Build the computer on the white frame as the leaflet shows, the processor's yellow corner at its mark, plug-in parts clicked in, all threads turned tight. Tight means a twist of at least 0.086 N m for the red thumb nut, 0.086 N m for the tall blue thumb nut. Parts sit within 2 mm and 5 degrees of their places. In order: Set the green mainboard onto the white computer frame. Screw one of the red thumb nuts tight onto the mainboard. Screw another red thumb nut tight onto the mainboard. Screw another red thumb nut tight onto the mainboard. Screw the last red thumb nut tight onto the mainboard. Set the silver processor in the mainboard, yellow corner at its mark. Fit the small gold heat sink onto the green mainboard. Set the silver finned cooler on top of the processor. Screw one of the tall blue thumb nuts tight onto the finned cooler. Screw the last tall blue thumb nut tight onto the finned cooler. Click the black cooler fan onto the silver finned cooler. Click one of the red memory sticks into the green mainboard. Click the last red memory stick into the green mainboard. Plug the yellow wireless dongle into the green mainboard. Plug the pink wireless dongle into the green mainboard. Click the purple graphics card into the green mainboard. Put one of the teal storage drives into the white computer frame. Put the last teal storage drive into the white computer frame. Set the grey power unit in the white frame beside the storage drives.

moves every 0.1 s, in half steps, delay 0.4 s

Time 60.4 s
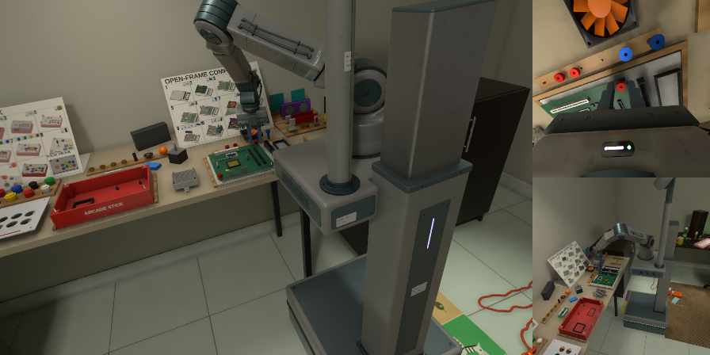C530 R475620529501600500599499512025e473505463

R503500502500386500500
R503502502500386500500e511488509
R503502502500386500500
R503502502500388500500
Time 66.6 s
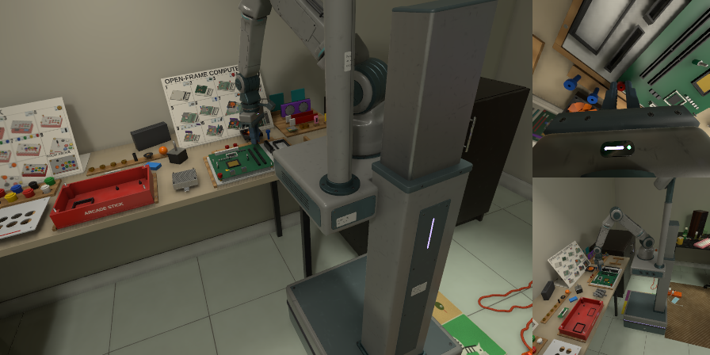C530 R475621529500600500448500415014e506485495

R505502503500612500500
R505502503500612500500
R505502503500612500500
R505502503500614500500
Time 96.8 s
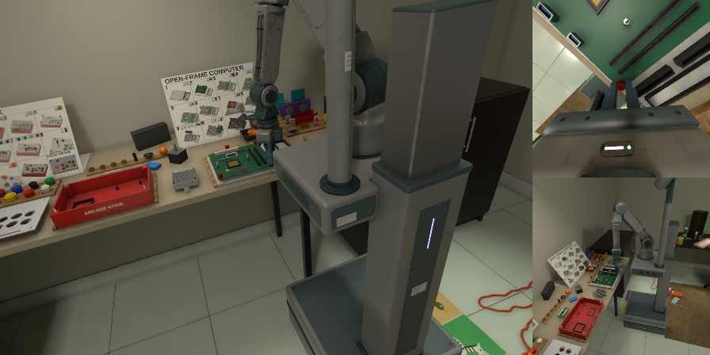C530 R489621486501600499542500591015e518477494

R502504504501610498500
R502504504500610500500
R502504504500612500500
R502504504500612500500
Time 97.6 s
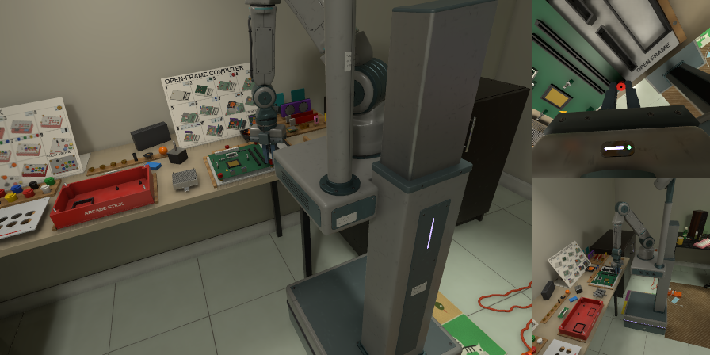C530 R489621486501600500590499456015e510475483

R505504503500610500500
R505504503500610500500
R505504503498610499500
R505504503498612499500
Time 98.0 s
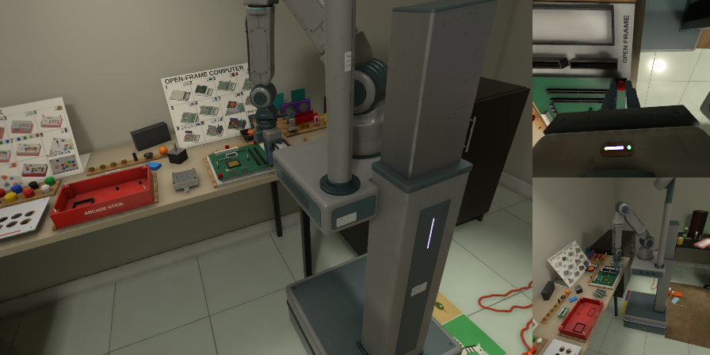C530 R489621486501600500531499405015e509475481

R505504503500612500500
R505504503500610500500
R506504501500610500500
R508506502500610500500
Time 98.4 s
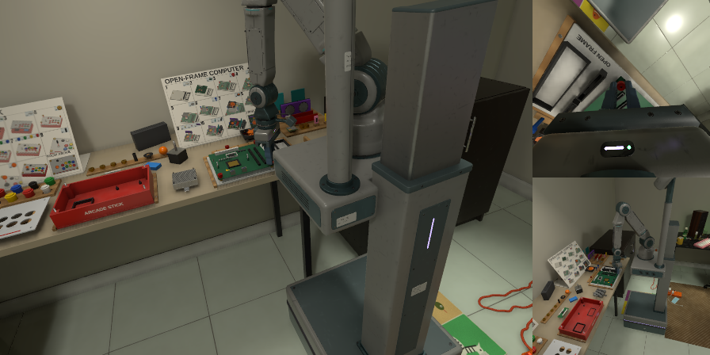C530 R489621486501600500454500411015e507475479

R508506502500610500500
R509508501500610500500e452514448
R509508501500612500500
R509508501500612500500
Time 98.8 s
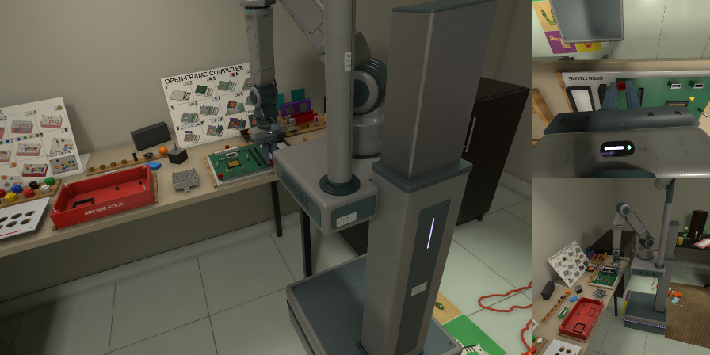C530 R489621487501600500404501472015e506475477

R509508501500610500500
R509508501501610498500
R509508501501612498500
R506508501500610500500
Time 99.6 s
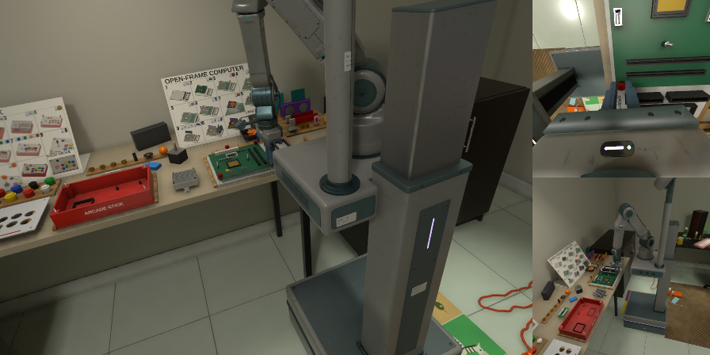C530 R489621486501600500475501597015e498476465

R505506503502588501500e465528446
R505506503500546500500
hold
hold
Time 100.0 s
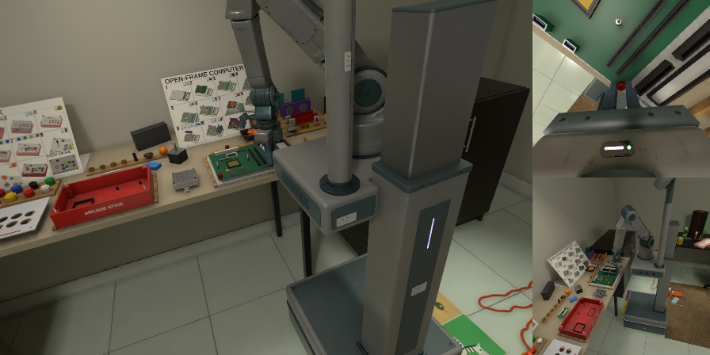C530 R489621486501600500551499586015e493479456

hold
R507506504500498500510
hold
hold
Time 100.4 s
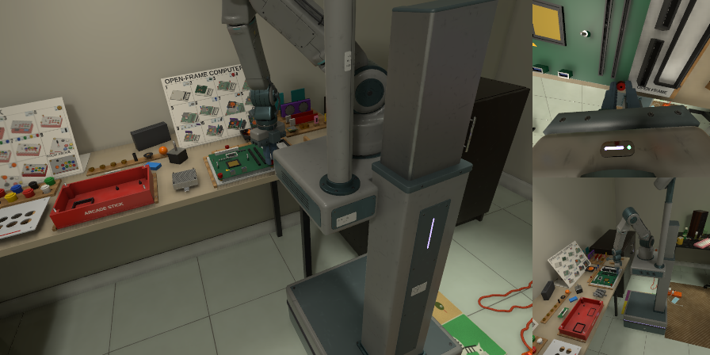C530 R489621486501600500581499558015e490481452

hold
R504506500500474500500
R506506501500434500500
R506506501500404500500
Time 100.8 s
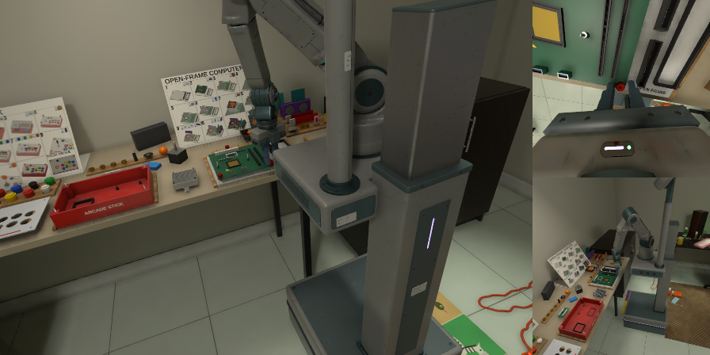C530 R489621487501600500581499558025e490481452

R507506500499392502500
R507506500499390502500
R506506501499390502500
R506506501498390499500
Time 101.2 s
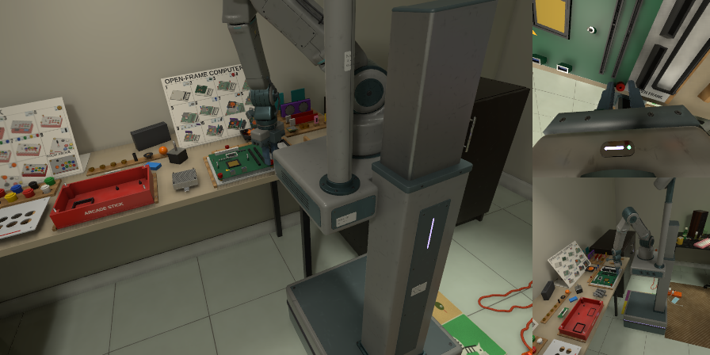C530 R489621487502600500567499574025e491480454

R506508501498390499500
R506508501500392500500
R506508501499392502500
R506506501497392501500
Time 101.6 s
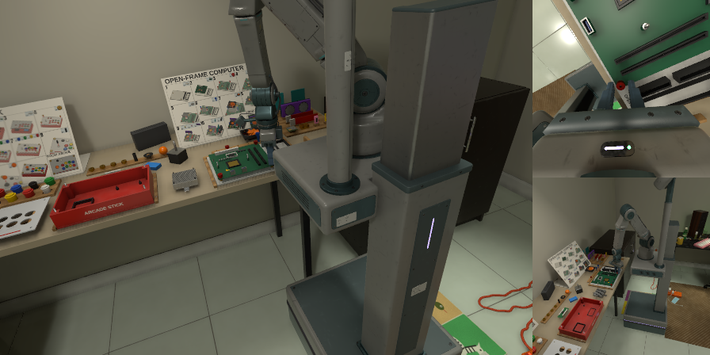C530 R489620487501600501495499600025e497477462

R504506500497392501500
R503504499499392502500
R503504499500392500500
R504504500500392500500
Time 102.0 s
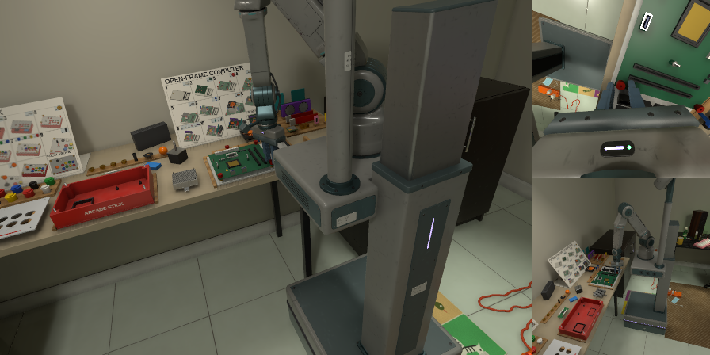C530 R489620487501600501426500567025e502475470

R503504499498390499500
R503504502498392499500
R503504502500392500500
R504504500500392500500
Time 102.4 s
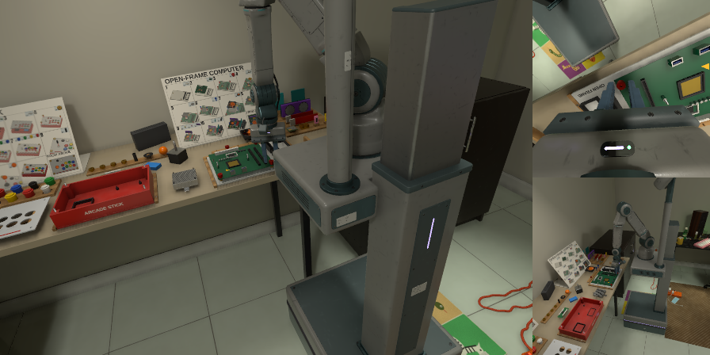C530 R489620487500600500400500495025e506474475

R504504500500392500500
R503504502500392500500
R502502501500392500500
R503502502500392500500
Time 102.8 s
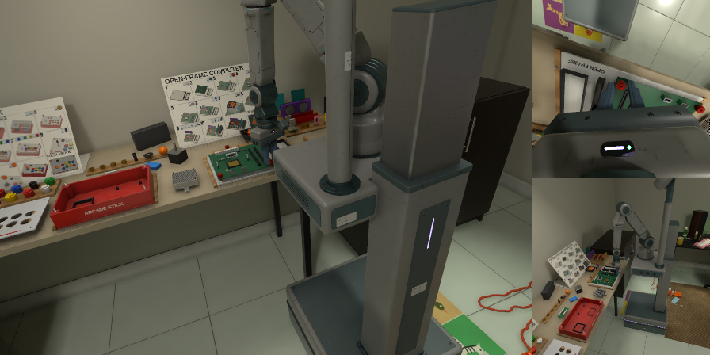C530 R489620486501600500433500426025e507475478

R503502502500392500500
R503504502500392500500
R502502501500390500500
R502502501500390500500
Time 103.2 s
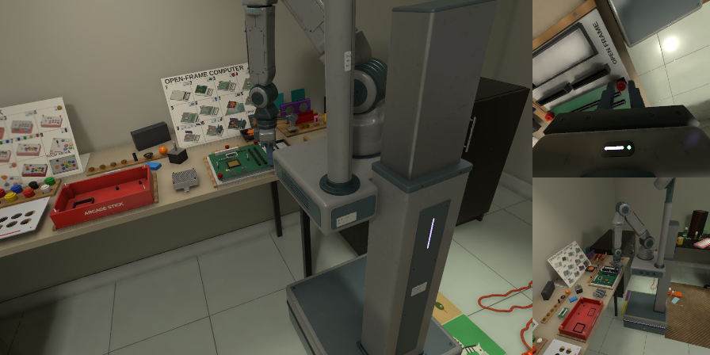C530 R489621486501600500505500400025e508475480

R503504502500392500500
R503504502500416500500
R502504501500456500500
hold
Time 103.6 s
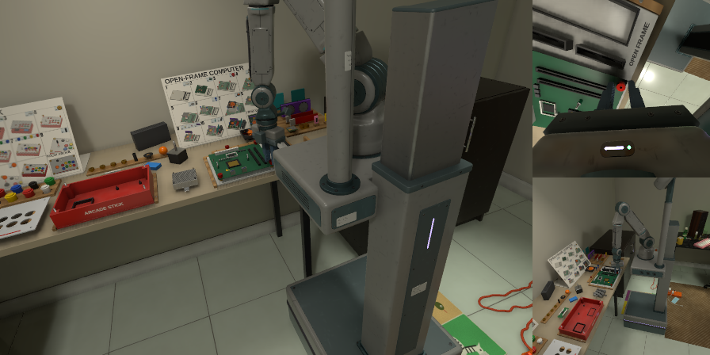C530 R489621486501600500574499433025e510475482

R503504499
hold
R503504499498502499485
hold
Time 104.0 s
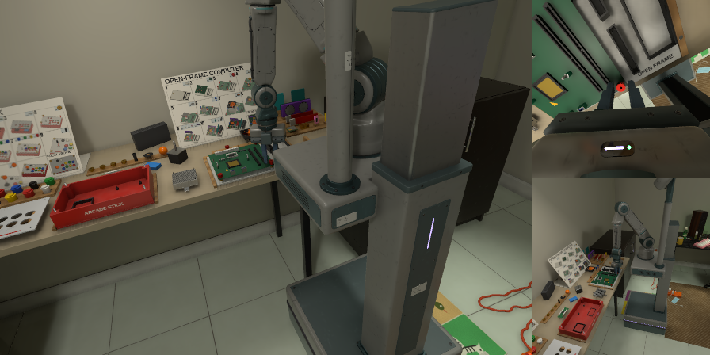C530 R489621486501600500599499485025e511475484

hold
hold
hold
R503504499500502500495
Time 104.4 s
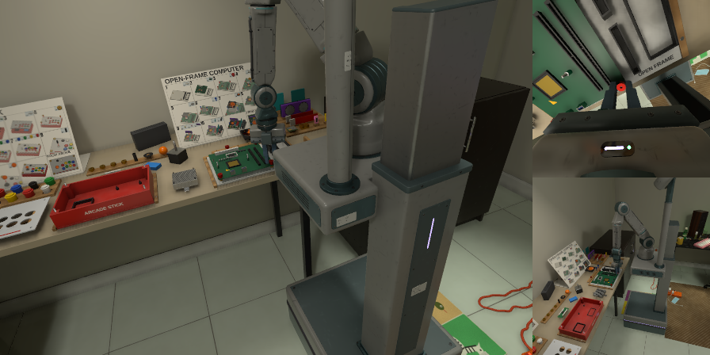C530 R489621486501600500599499486015e511475484

R503504499500526500500
R502504501500568500500
R502504501497600501500
R502504501497612501500
R502504501500614500500
R502504501500614500500
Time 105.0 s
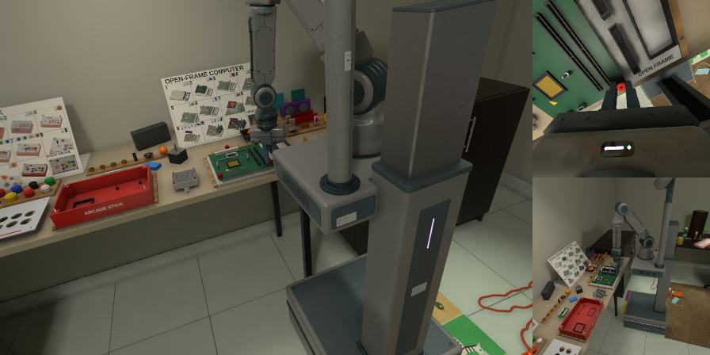C530 R489621486501600500598499481015e510475484

R502504501498612499500
R502504501497612501500
R503504502499614502500
R503504502500614500500
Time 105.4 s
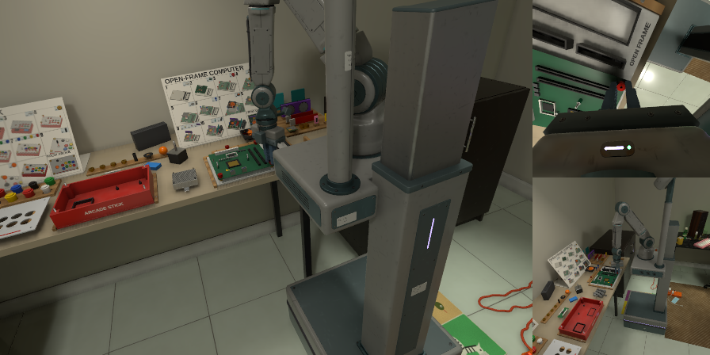C530 R489621486501600500560499420015e509475482

R503504502500614500500
R503504502500612500500
R503504502499612502500
R505504503499612502500
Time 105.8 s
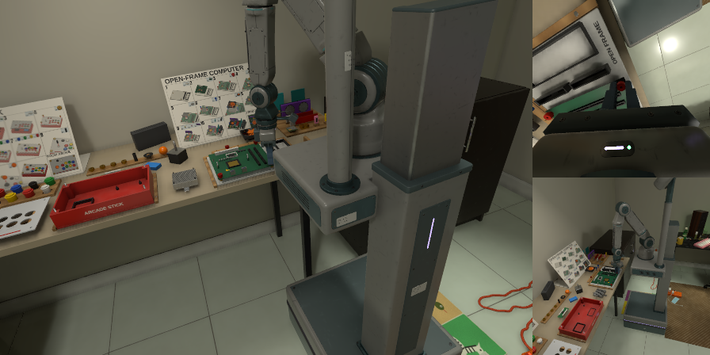C530 R489621486500600499486500401014e508475480

R505506503500610500500e460512455
R506506501500610500500
R508508502500610500500
R508508502498610499500
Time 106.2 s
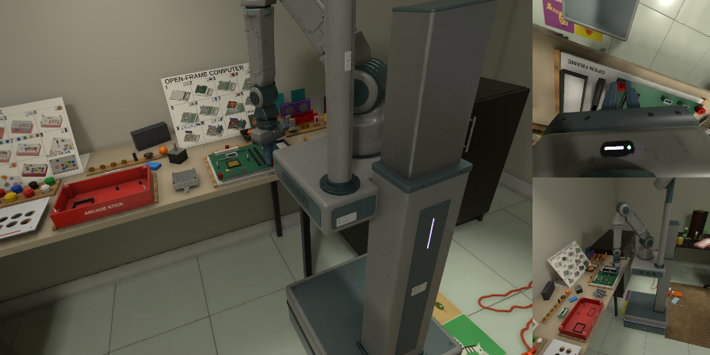C530 R489621486500600500420500440014e507475478

R508510502498610499500
R511510502500610500500e442520434
R511510502501608498500e439522428
R509510501501608498500e439524423
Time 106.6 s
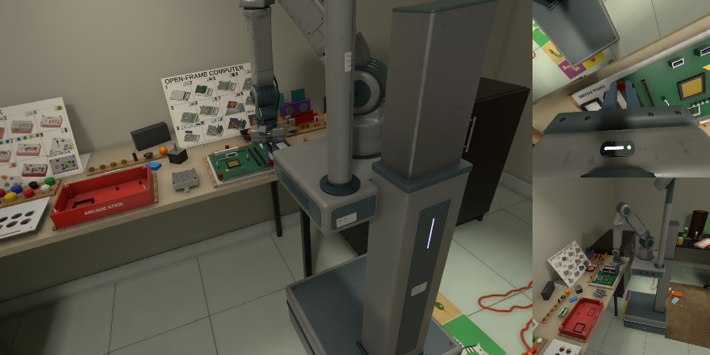C530 R489621486500600500401500515014e505475475

R509510501501610498500e443528424
R509510501500612500500e445528425
R507510500500610500500
R506508501502610501500
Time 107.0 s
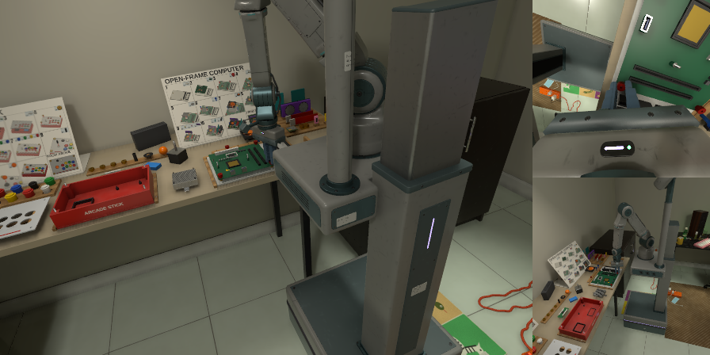C530 R489621486501600500441501580014e501476469

R506508501503610499500
R505508503500610500500
R505508503500586500500e464528443
R505506503500546500500e471524455
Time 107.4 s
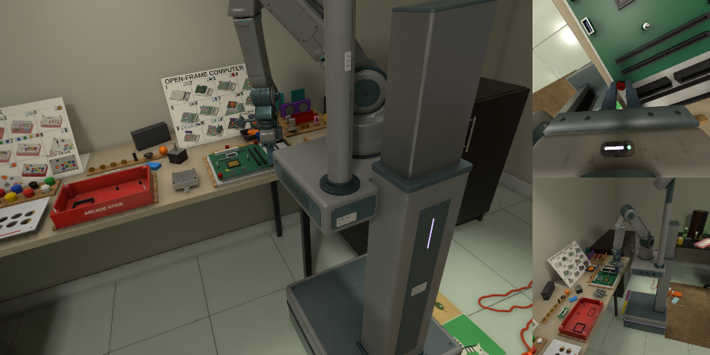C530 R489621486501600500515500599015e495478460

hold
hold
hold
R506506501500512500500
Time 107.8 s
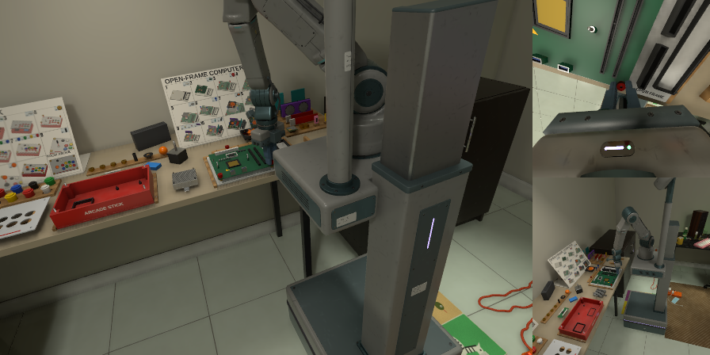C530 R489621486501600499577500564015e491481453

R506506501501524498500
R506506501501518498500
R506506501500506500500
hold
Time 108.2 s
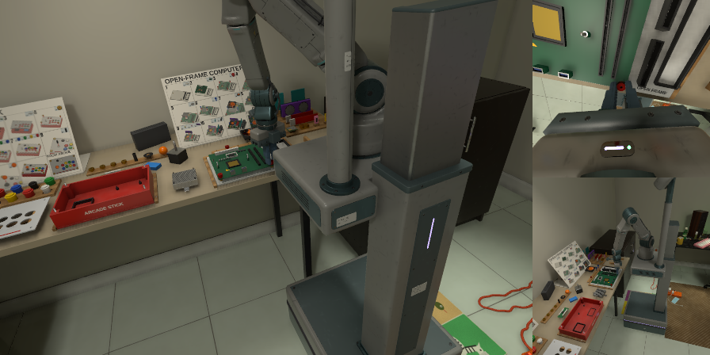C530 R489621486501600500581499559015e490481452

hold
R506506501500500500510
hold
hold
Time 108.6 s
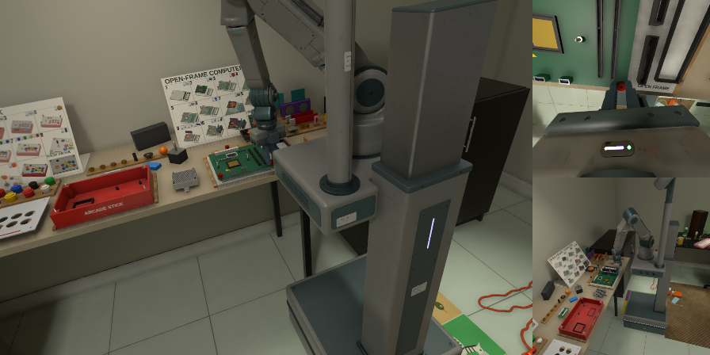C530 R489621486502600500587499549014e490481451

hold
R504504500500496500500
R503496502500484500500
R503484502499468502500
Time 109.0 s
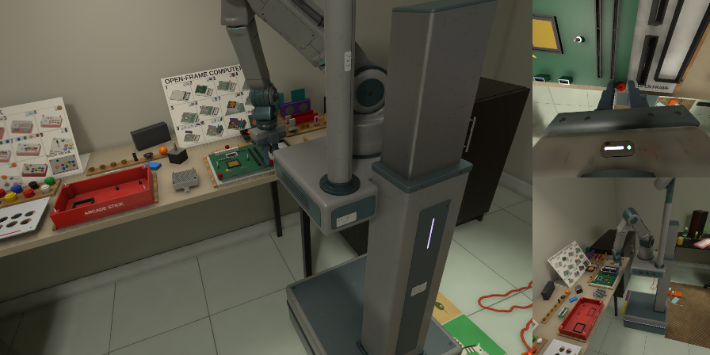C530 R489621486502600500587498549024e490481451

R502468504499442502500
R500458507499422502506
R492458514500408500500
R483466525500400500500
R466480540500398500500
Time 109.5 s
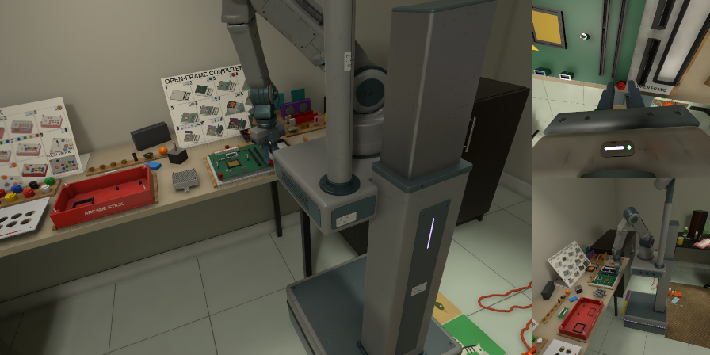C530 R489619486502600500581499559024e492480451

R454494556499398502500
R446504566500400500500
R442508568500400500500
R440510569500398500500
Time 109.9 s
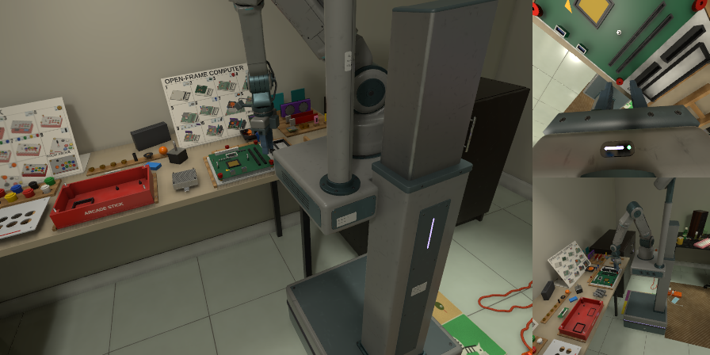C530 R486610489501600501531499595030e501472451

R440510569499398502500
R440508569499400502500e460544539
R440508569500400500500
R439508566500398500500
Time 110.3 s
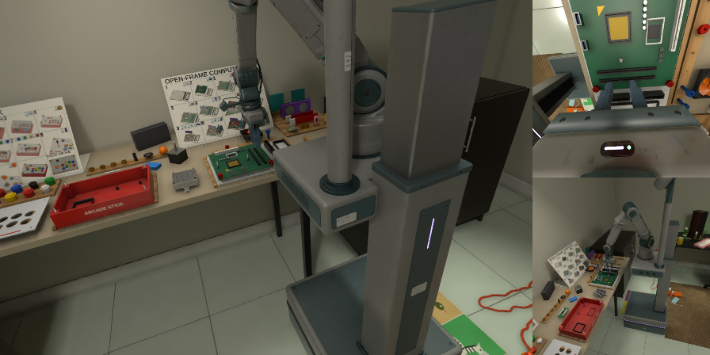C530 R475609501501600501459500591030e499475460

R439508566499398502500
R442508568499398502500
R444512565502400501500
R458522547502406501500
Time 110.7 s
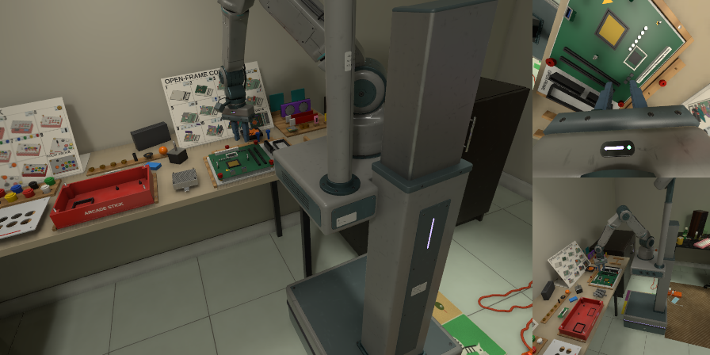C530 R462610515501600500409501541030e495481471

R473530528499414502500
R489530514499434502500
R499526506500456500500
R502514501502478501500
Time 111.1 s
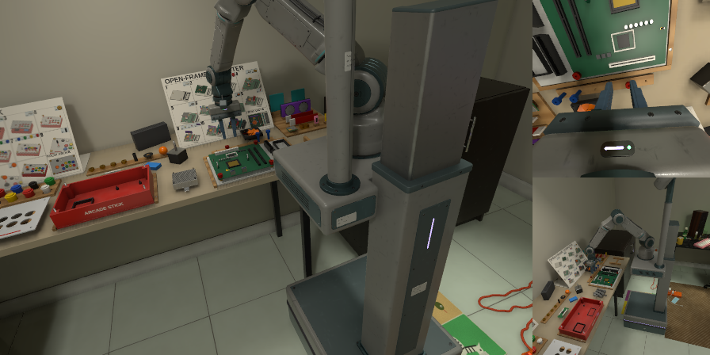C530 R450612529501600500405501469030e493489484

hold
hold
hold
hold
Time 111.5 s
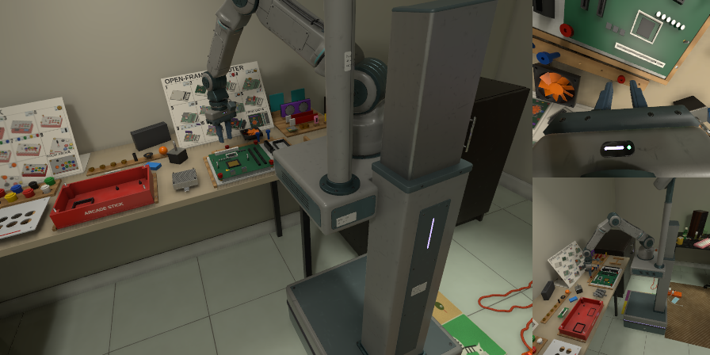C530 R446618533501600499431500428030e493494492

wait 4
R502516501
R502532501
R502536501
R502528501
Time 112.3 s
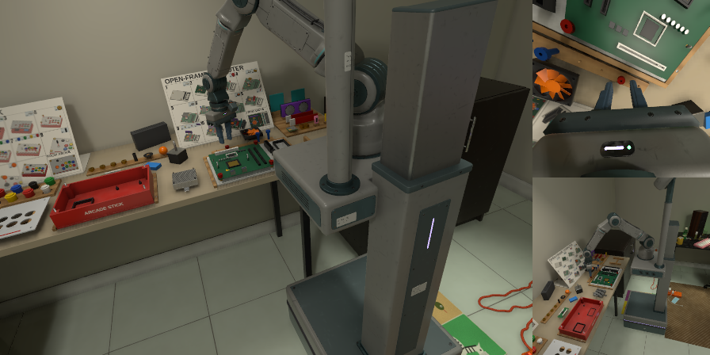C530 R446618533500600500433500426030e494494492

R504518500
R503508502500498500470
hold
hold
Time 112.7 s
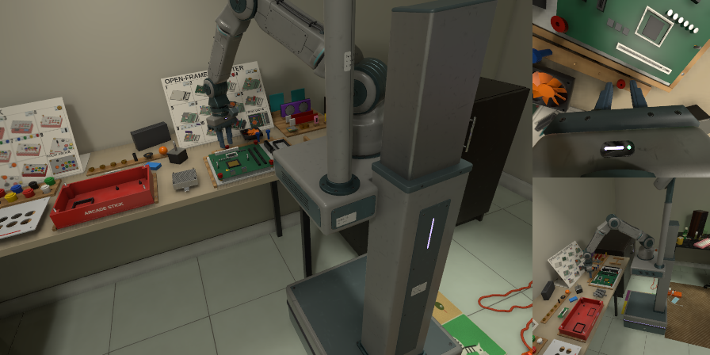C530 R446623533500600500433500426030e492497493

R503502499
R503500499
R503486499
R502470501499498502500
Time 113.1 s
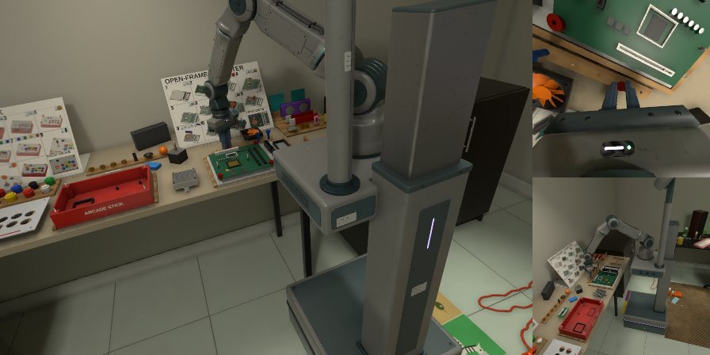C530 R446625533500600500434500425014e491498494

R502458497499486502500
R501456491498470499500
R497462482498444499500
R493472473500422500500
R494484468500406500500
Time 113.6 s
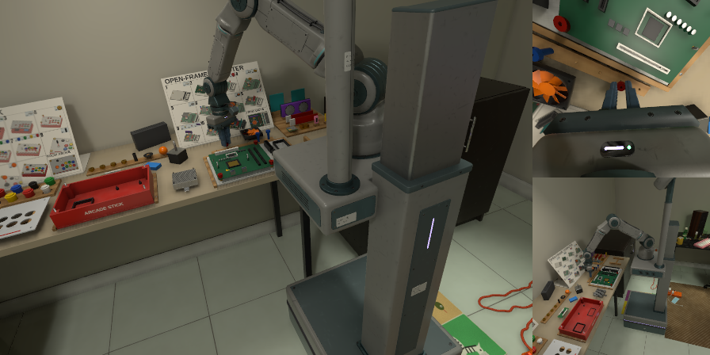C530 R445621533500600500435500424014e493496493

R493492465500400500500
R492496467500398500500e488508497
R491498464500398500500e486510496
R491500464500398500500e486514501
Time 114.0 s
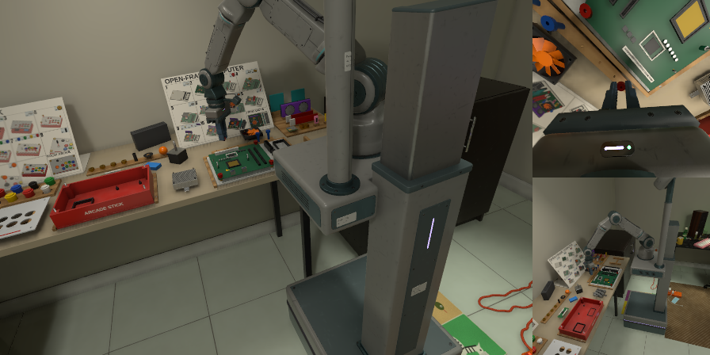C530 R444613528500600499474499404014e497491492

R493500465500398500500e488516504
R495498466498398499500e487516506
R493498465497398501500
R493500465499398502500
